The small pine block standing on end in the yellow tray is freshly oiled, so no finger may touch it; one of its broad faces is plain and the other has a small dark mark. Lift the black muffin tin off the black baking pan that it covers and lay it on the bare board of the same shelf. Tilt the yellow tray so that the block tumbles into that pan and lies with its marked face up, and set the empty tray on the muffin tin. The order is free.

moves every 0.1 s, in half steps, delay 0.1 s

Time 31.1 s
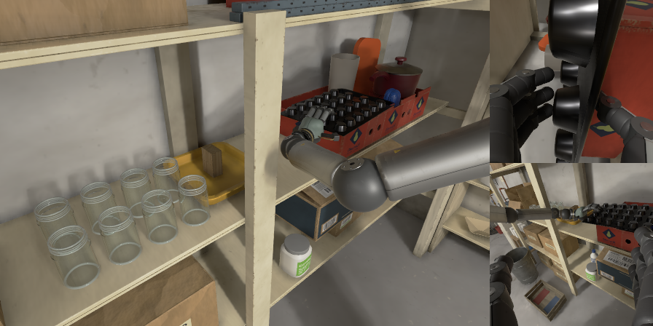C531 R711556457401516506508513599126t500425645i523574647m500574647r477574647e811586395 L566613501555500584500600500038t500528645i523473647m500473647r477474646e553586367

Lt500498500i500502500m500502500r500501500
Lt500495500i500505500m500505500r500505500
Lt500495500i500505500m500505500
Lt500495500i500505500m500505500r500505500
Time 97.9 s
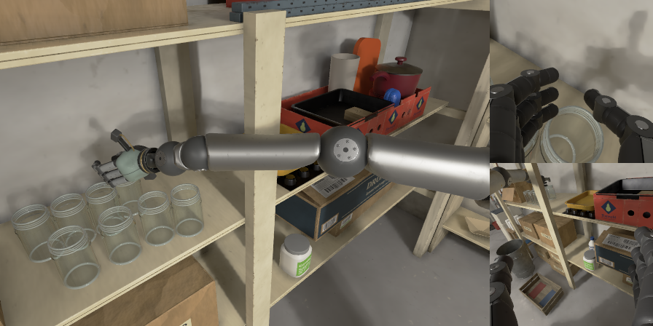C531 R711593457401516506508513599126t500425645i523574647m500574647r477574647e811623395 L411609423416533544539481590028t500523645i523478646m500478647r477479647e546576380

L514502504502504500500
L518504505500506500500
L520504507500508500500
L522504507502508498500
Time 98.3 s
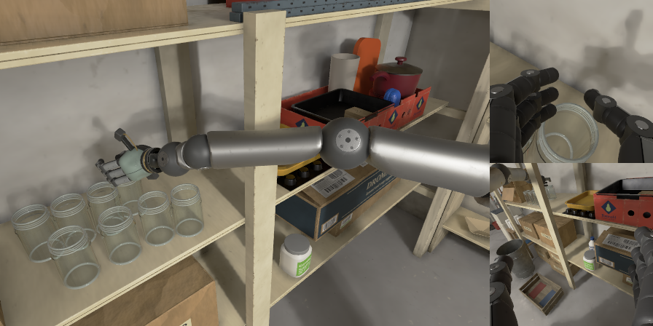C531 R711593457401516506508513599126t500425645i523574647m500574647r477574647e811623395 L413608425418532547543482588028t500523645i523478646m500478647r477475647e547572383

L522504507502508498500r500502500
L520504507502506498500r500504499
L516504505502504498500r500505499
L510504502r500506499
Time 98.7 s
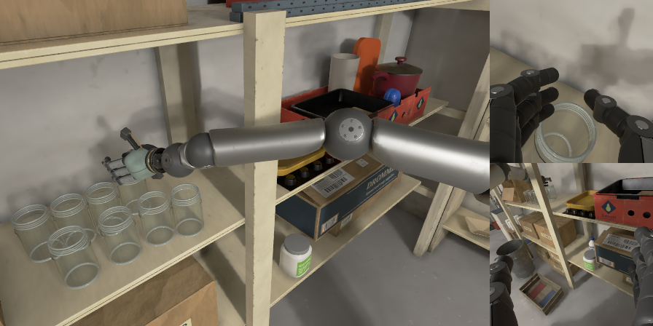C531 R711593457401516506508513599126t500425645i523574647m500574647r477574647e811623395 L417608426420532551547482586028t500523645i523478646m500478647r477474647e548569385

L506504498502502496500r500506499
Lr500507499
L504502496
hold
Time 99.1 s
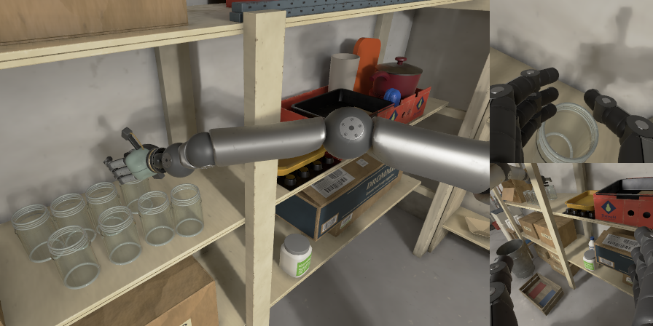C531 R711593457401516506508513599126t500425645i523574647m500574647r477574647e811623395 L417608427421532552548481585028t500523645i523478646m500478647r477477647e549568385

Lr500505498
L504502498
hold
Lr500503499
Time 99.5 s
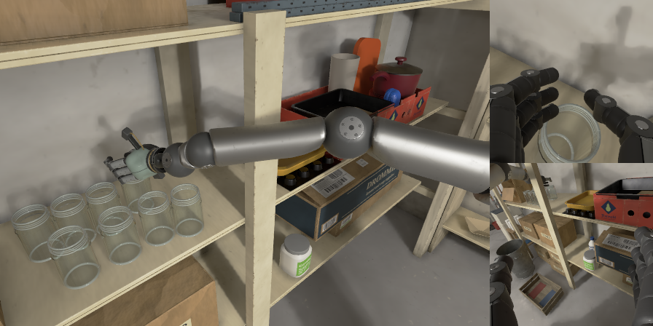C531 R711593457401516506508513599126t500425645i523574647m500574647r477574647e811623395 L418609427421532552548481585028t500523645i523478646m500478647r477479646e549568385

L506502498r500502499
L508502498
L514502500502504498500r500501500
L522502505500508498500
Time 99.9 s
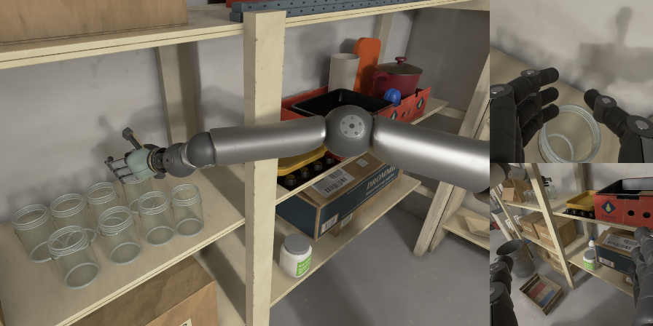C531 R711593457401516506508513599126t500425645i523574647m500574647r477574647e811623395 L418609427421532552549481585028t500523645i523478646m500478647r477479646e549568386

L528504507500510498500
L532504507502510498500
L532502507502510498500r500502499
L530502507500510496500
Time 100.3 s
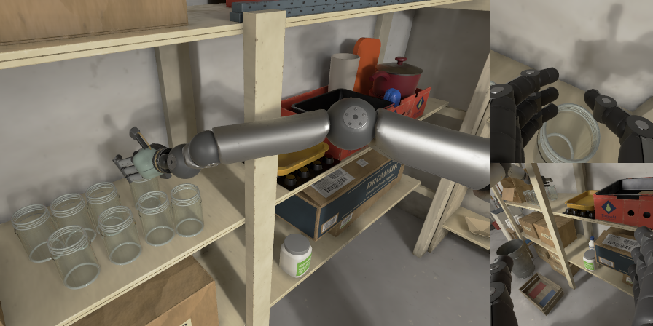C531 R711593457401516506508513599126t500425645i523574647m500574647r477574647e811623395 L423609429425532558555481581028t500523645i523478646m500478647r477479647e550565388

L526502507502510496500
L522502505r500501500
L514502500500504498500
hold
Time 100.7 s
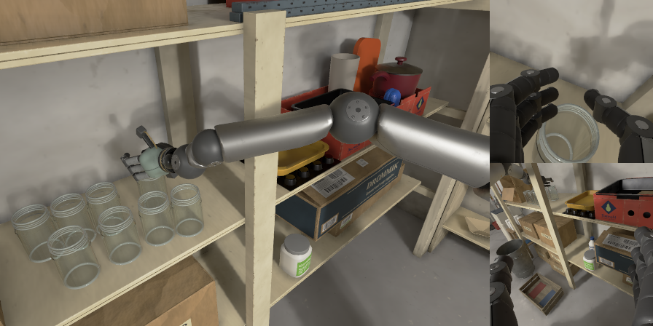C531 R711593457401516506508513599126t500425645i523574647m500574647r477574647e811623395 L428608431429532562559480578028t500523645i523478646m500478647r477478647e552562390

hold
L504504498502500498500
Lr500503499
L504502498
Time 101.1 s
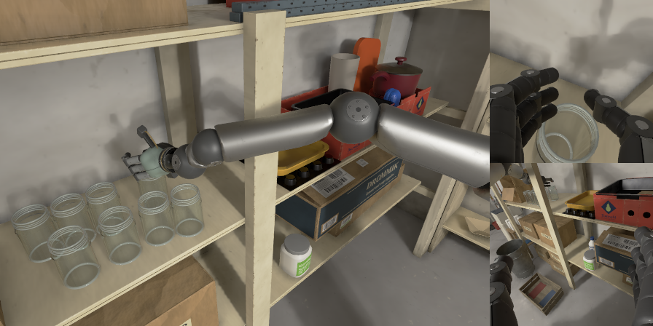C531 R711593457401516506508513599126t500425645i523574647m500574647r477574647e811623395 L428608431429532563560481578028t500523645i523478646m500478647r477477647e552562390

L508502498
L512502498502502498500
L520502501502504498500
L526502503502508498500
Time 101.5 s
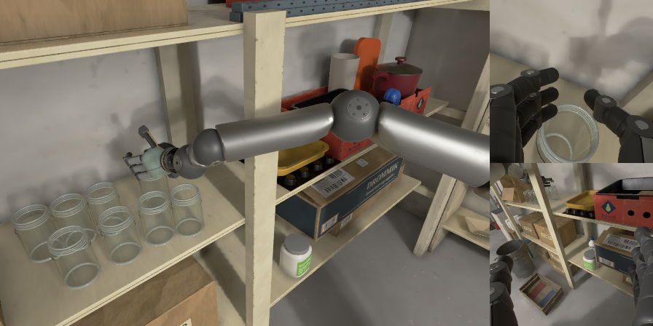C531 R711593457401516506508513599126t500425645i523574647m500574647r477574647e811623395 L429608431430532563561480577028t500523645i523478646m500478647r477478647e552562390

L532502503500508498500
L534502505500510496500
L536502505502510496500
L532502503502508498500
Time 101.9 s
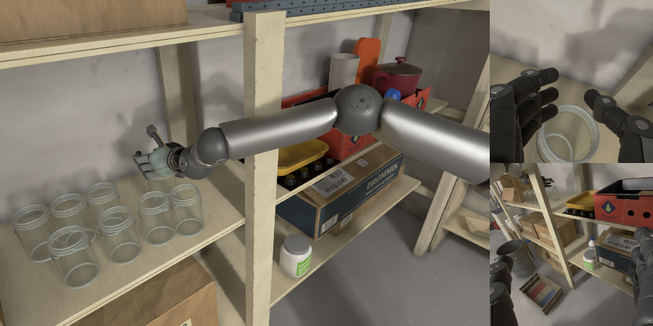C531 R711593457401516506508513599126t500425645i523574647m500574647r477574647e811623395 L436608433434533568565480573028t500523645i523478646m500478647r477478646e554560392

L526502503500506498500
L518502501500506498500
L512502498
hold
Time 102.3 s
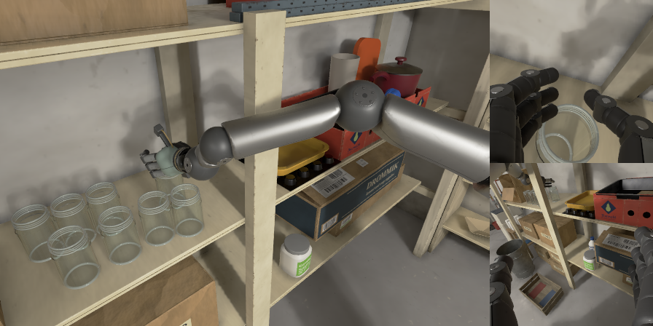C531 R711593457401516506508513599126t500425645i523574647m500574647r477574647e811623395 L440608434437533571569480570028t500523645i523478646m500478647r477478646e555558394

hold
hold
Le502508510
Le505520524
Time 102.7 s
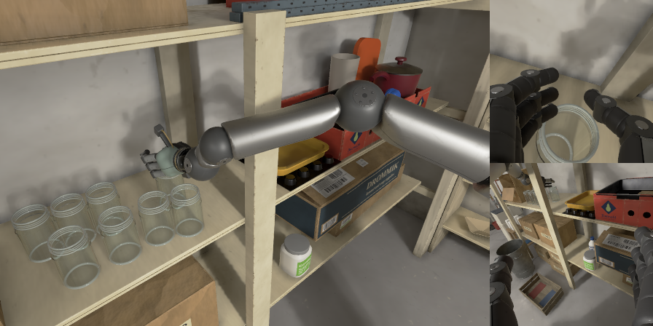C531 R711593457401516506508513599126t500425645i523574647m500574647r477574647e811623395 L440608434437533571569480570028t500523645i523478646m500478647r477478646e555558394

Le507528530
Le507530530
L502504496e509534530
L502504494502498498500e509534530
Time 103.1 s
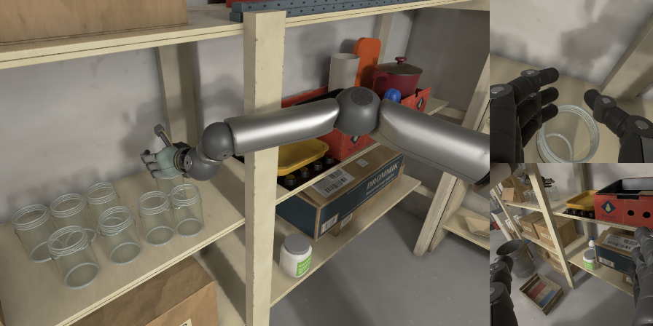C531 R711593457401516506508513599126t500425645i523574647m500574647r477574647e811623395 L440608434438533571569480570028t500523645i523478646m500478647r477478646e556563399

Le509534528
Lr500501500e509538528
Le509536524
L502504496e509538522
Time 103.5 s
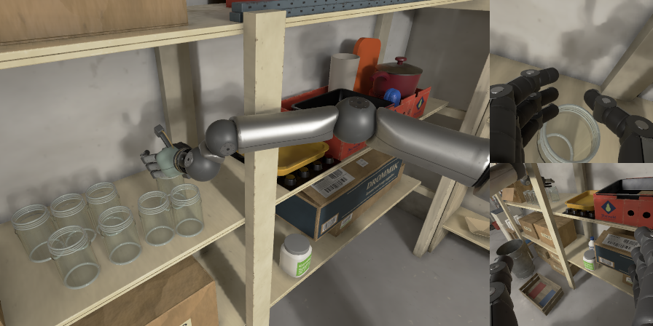C531 R711593457401516506508513599126t500425645i523574647m500574647r477574647e811623395 L440608434437532571569480570028t500523645i523478646m500478647r477479646e558570406

L502504496r500499500e509540520
Le509540520
L502506508e511540518
L501508516r500497501e511540518
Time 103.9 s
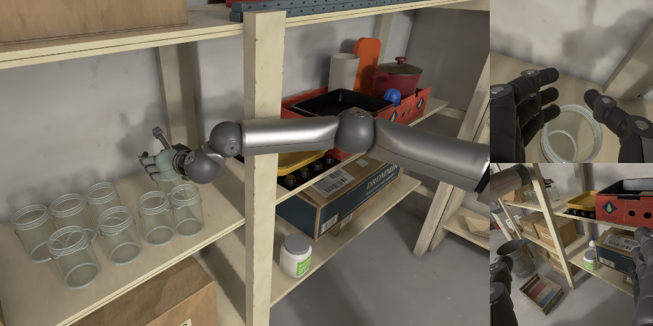C531 R711593455401516506508513599126t500425645i523574647m500574647r477574647e811623395 L440608431437532571568479570028t500523645i523478646m500478647r477481646e559579409

Lr500497501e511538516
L496506510500500500500
hold
hold
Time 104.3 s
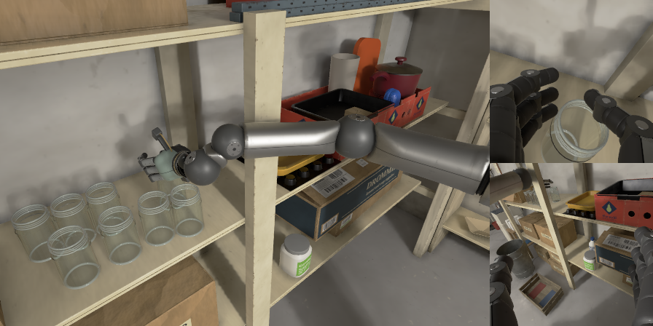C531 R712593455401516506509513599126t500425645i523574647m500574647r477574647e811623395 L440608430436532570568479571028t500523645i523478646m500478647r477478647e560582410

hold
hold
L496506506
L498506500
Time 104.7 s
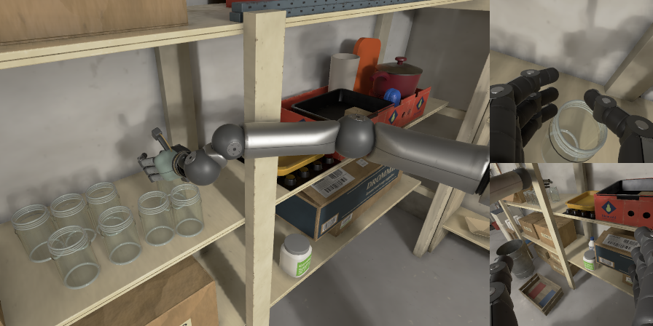C531 R712593455401516507509513599126t500425645i523574647m500574647r477574647e811623395 L440607430436532570568479571028t500523645i523478646m500478647r477478647e560582410

L498506494
L500506492500500500500
L498504492
L498502494
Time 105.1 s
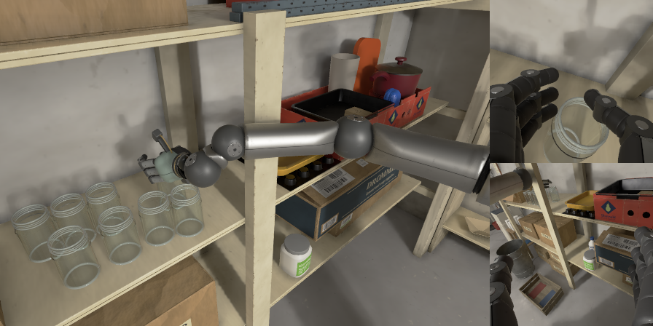C531 R711593457401516506508513599126t500425645i523574647m500574647r477574647e811623395 L440608428436532570568479571028t500523645i523478646m500478647r477478647e560583410

L500498498
Le498480494
Le492466490
Le495460484
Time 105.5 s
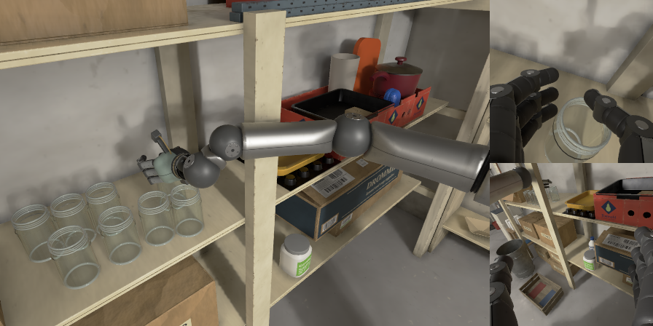C531 R711593457401516506508513599126t500425645i523574647m500574647r477574647e811623395 L440609428436532570568479571028t500523645i523478646m500478647r477478647e559581409

R504498496 L506496500e494460486
L504496500e493460482
Le493462478
L502496498e493462476
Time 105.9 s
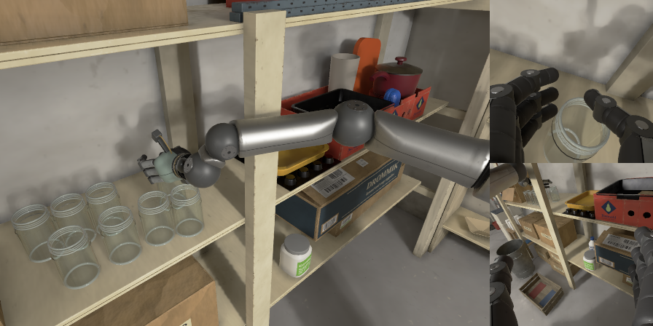C531 R711593457401516506508513599126t500425645i523574647m500574647r477574647e811623395 L440608428436532570567479571028t500523645i523478646m500478647r477478647e558572406

Le493464476
L504496498e493466474
Le491466470
Le491470470
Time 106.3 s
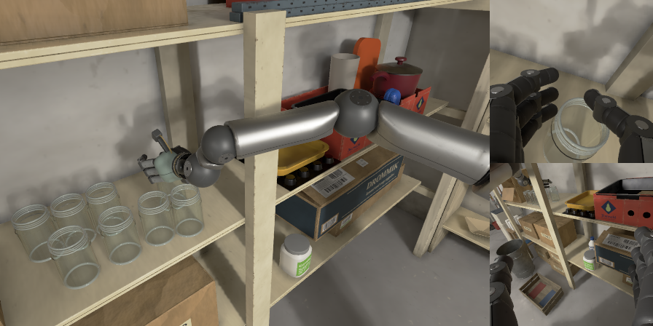C531 R711593457401516506508513599126t500425645i523574647m500574647r477574647e811623395 L440609428436532570567479571028t500523645i523478646m500478647r477478647e556564400

L502496498e491472470
Le493472466
L502494500e491474466
L504494498500502500500e493476464
